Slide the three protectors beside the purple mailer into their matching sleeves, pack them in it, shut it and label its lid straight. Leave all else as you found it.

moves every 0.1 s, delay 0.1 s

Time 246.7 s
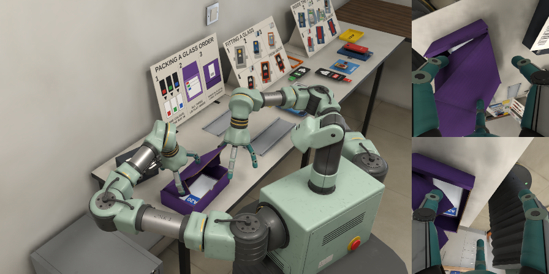C536 R525756552491596473576489436142t500419647i571541647m429541646e598707582 L478752537517593533410501545125t500570646i561464646m439465646e438713456

hold
R501498499500499500500 Li495503502
hold
hold
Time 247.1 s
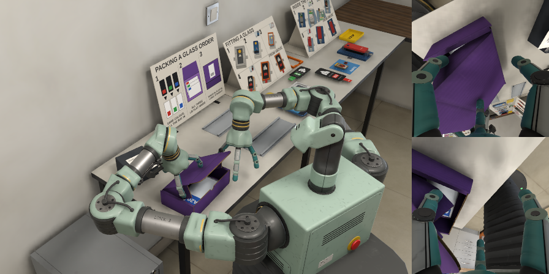C536 R526758553493596473581490442142t500418647i571541647m429541646e599708583 L480754537519592534412501548125t500570646i561465647m439465647e438715456

R501502499 L503503499
R503506499500499500500t500498499 L504506499500501501500i495502501m502496499
R503509499 L504509499500503501500
R503508499 L504509499500504501500
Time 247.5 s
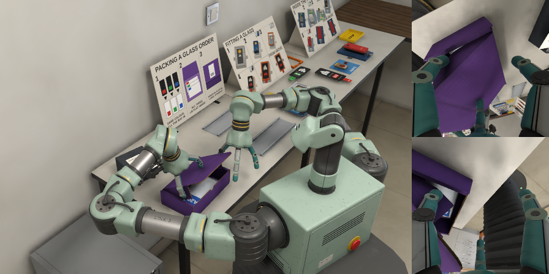C536 R527759553493596472581489442142t500418647i571541647m429541646e599708583 L480755537519592533412501548124t500570646i561465647m440464647e438715456

R503507502 L504506499m501498499
R504506504 L503503500499502501500i495502500m502498500
R504504504 L501500503493506502500m502499500
R503502503 L499498507487512502500i495501500m502499501
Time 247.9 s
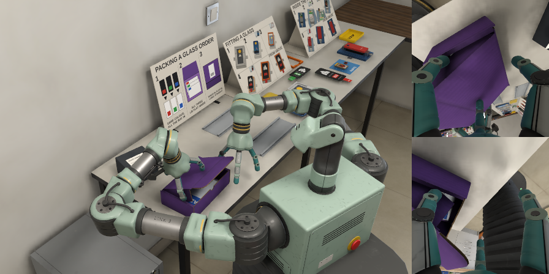C536 R527762553493596472581489443142t500417646i571541647m429541646e600710583 L481757537519593533414500551124t500570646i560466647m439463646e438716456

R503501502 L498495510483516503500m503500501
Rt500500501 L498494511481518503500m504501501
R502501502 L499494511480518504500i497501500
Rt500501501 L499495511480518504500m505501501
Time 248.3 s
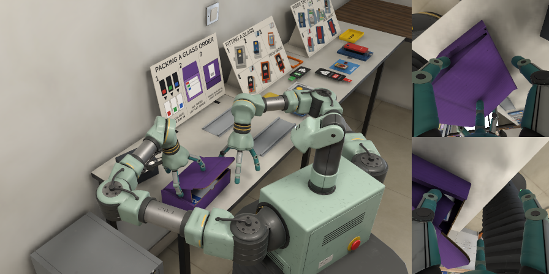C536 R528762554493596473582490444142t500417646i571541647m429541646e601710583 L480757539521597513423508563124t500570646i558466647m437463646e441710467

R502502502 L499496511480518504500i500500501
R503502502 L499497509481517503500i502499501m506501502
Rt500500499 L501504502485508500500i503499500
L503511496491499496500i503499500m506501502
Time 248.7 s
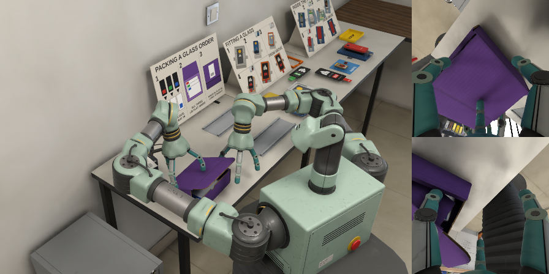C536 R528762554492596473583491444142t500418647i571541647m429541646e601710583 L479755542519597486437523574123t500570646i558466647m438464646e450701482

L505516492496495497500i502500499
R502500500501502497500 L504516492499496499500m505502501
R506494502507500496500e495493499 L503511495
R510487504515499495500e494480498 L502508497m505502501
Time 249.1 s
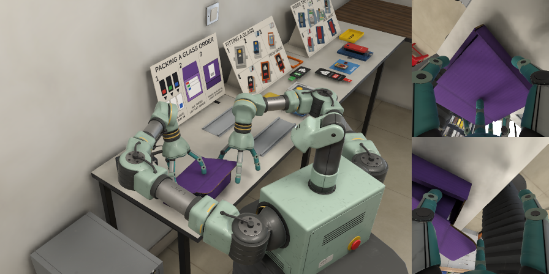C536 R528762555492596473582491444142t500417646i571541647m429541646e602710583 L480759541523595479437531571124t500570646i560465647m439464647e452702484

R513481506521498495500e492468496
R514476504523498495500 Lm509505502
R519476494518499496500 L500506497m512508503
R524476482t500495499 L500507496499500504500m516510505
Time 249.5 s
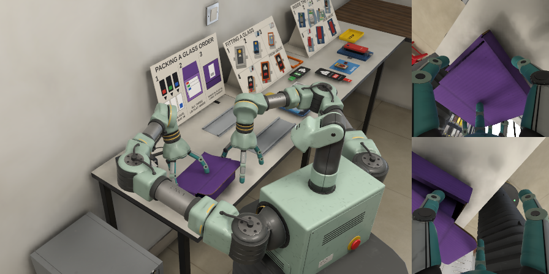C536 R532759556498599490584496446142t500422648i571541647m429541646e600702582 L481759541525595480437532571131t500570646i561465646m431458643e451703484

R528476473t500494498 L500509497499499505500m519515506
R528477468t500494498 Lm522517507
R516483462t500495498 L500508498m524519507
R502491458 Lm524523507
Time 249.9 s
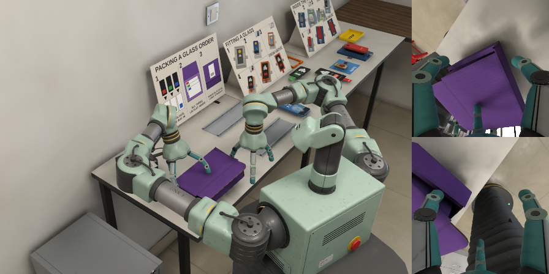C536 R541752549501600498584498446142t500419647i571541647m429541646e602696582 L481759540526594480437532571133t500570646i561465646m433451642e451704483

R490498455t500496498 L499509498m521525506
R484501454 Lm515525505
R479505455 Lm507527504
R475508457t500491496 Lm498527504
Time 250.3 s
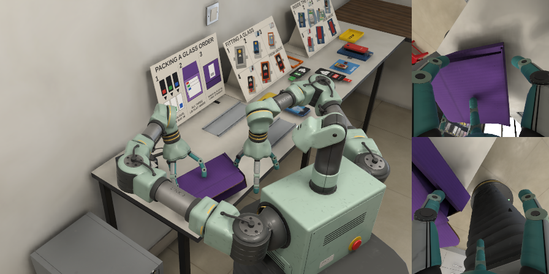C536 R541751535502600499583498444142t500422648i571541647m429541646e594696580 L482759540526594480438533571119t500570647i561465646m457455646e451704483

R472510458t500489495 Lm489524503
R472510461t500487495 Lm480519503
R479506472t500485494 Lm474513502
Lm476503499
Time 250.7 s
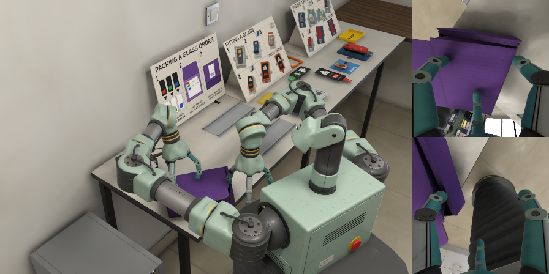C536 R534755521502600499583498445142t500422648i571541647m429541646e577699575 L481760540524595479437532571110t500571646i562465646m460476649e451704483

R499501494t500502501 L502500499501499503500m489488498
Rt500506503 Li499501501m495487497
Lm499488498
Rt500508502i496497500m504498501 Lm500493499
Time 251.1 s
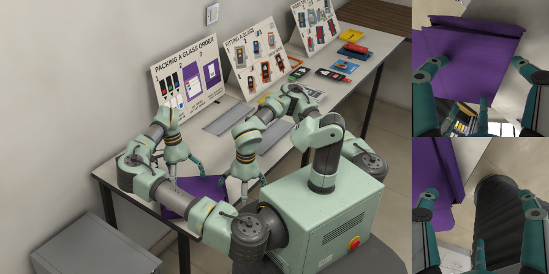C536 R531756517500600500584499446142t500414645i571541647m429541646e573699572 L481762540521595479435530570123t500570646i562465646m439472648e451704484

R497499500t500507503i493496503m507496503 Li498500501
R495499500t500511504i487492505m514492505 Li497501501
R495500499t500505502i493496503m508495503
R497501499t500498500i501501500m498501500
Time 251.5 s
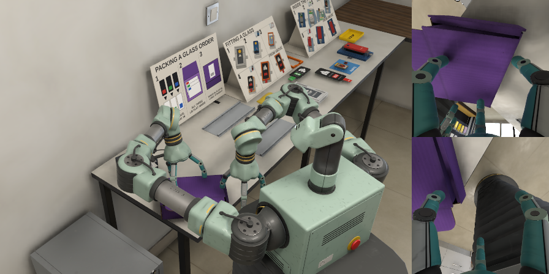C536 R530756517500600500584500446135t500423649i565538649m435537649e573699572 L481762540521596479435530570125t500570646i562465647m439465647e451704484

R499504499t500492497i509505496m490506496
R500507499t500492497i510506496m489506496 Lt500504500i501499501m497498500
R501511499 Li501498501
R501513498m497502499 Lt500499500i498500500m501500499
